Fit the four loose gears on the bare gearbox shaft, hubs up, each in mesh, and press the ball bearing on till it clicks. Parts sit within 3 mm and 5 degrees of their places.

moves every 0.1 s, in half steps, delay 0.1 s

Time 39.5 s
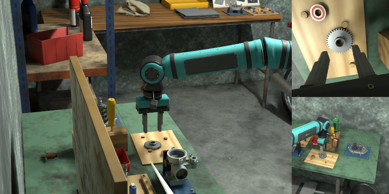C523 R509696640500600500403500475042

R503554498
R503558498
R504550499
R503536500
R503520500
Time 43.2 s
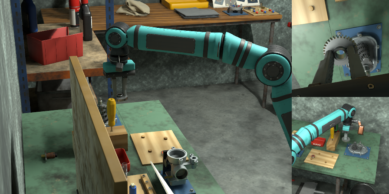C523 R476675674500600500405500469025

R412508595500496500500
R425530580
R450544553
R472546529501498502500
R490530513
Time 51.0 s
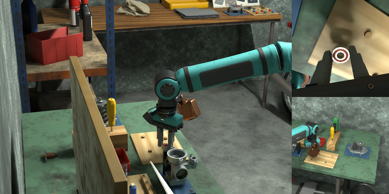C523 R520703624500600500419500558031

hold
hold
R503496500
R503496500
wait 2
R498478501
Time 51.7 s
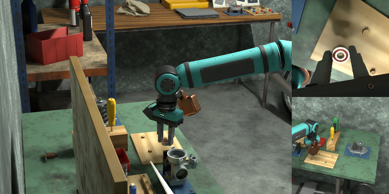C523 R520699624500600500419500558031

R496456505
R483426521
R468408537
R446408561
R430420579
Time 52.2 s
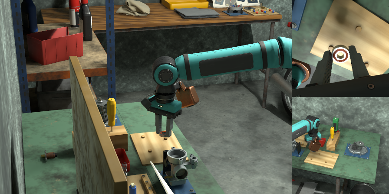C523 R518690627500600500419500558031

R418440593
R412456602
R407470606
R404478609
R404482609501488502500
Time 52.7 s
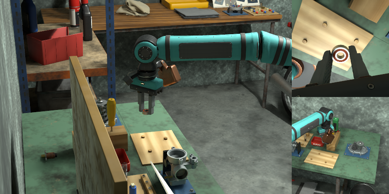C523 R502678645500600500419500558031

R405484610501474502500
R404484609501456502500
R404484609500442500500
R404486609500432500500
R406486607501428502500
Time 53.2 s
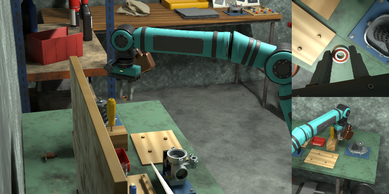C523 R482675667500600500409500540031

R406490607501428502500
R408498603501430502500
R420524589501434502500
R438550570501442502500
R461560545501460502500
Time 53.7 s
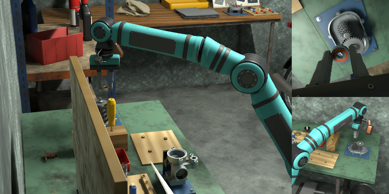C523 R462675689500600500400500492031

R481554522
R493536508
hold
hold
hold
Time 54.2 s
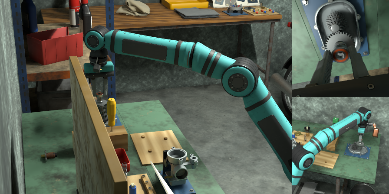C523 R457685694500600500403500475031

hold
hold
R503502500
R503506500
R503510500
R503512498
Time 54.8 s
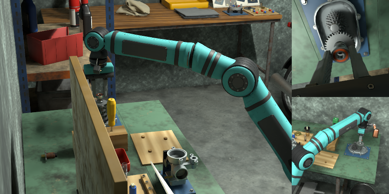C523 R457686695500600500403500475031

R503514498
R502516499
R502514499
R502512499
R502508499
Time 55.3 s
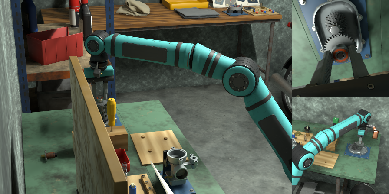C523 R457689694500600500403500475031

hold
hold
R500504500
R500500500
R500496500
R500492500
hold
hold
R502492499500500500500
hold
hold
R503496498
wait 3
R502496499500500500517
hold
hold
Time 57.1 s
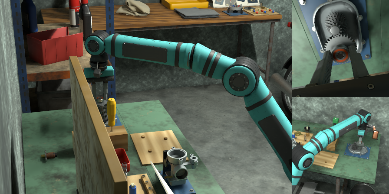C523 R457689694500600500403500475039

hold
R504496499500500500540
R502482499500500500540
R502462499500500500540
R502436499500500500522
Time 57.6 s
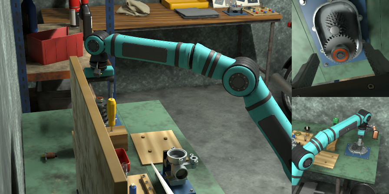C523 R457688694500600500403500475088

R502412499
R502398499
R502394499
R503408498
R503428498
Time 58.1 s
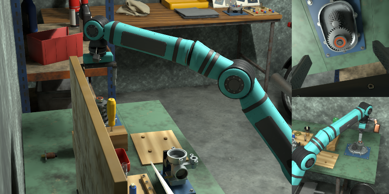C523 R457672695500600500403500475110

R503456498
hold
hold
hold
hold
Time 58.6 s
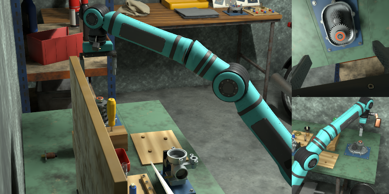C523 R457663694500600500403500475110

hold
hold
hold
hold
hold
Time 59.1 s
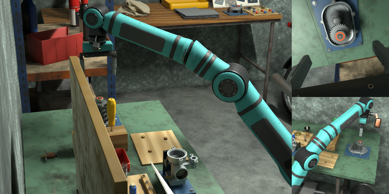C523 R457663694500600500403500475110

hold
hold
